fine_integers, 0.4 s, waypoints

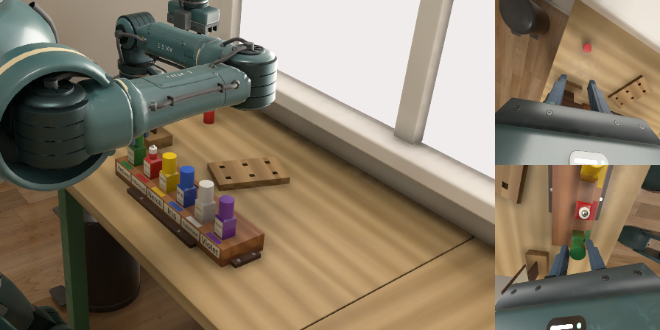R 343 83 97, -1 0 -100, -92 -39 1, 33. L 566 229 166, 0 0 -100, 23 -97 0, 40. Base. Camera -242 -943 699, 57 66 -49, 79 -61 7
34287,8349,9708,26189,-17337,-160,3300,56648,22876,16641,-31180,-3667,-41,4021,0,0,0

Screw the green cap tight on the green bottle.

34240,8331,9718,29662,-10382,-178,3299,56633,22878,16630,-31156,-3500,-110,4021,-53,12,-2
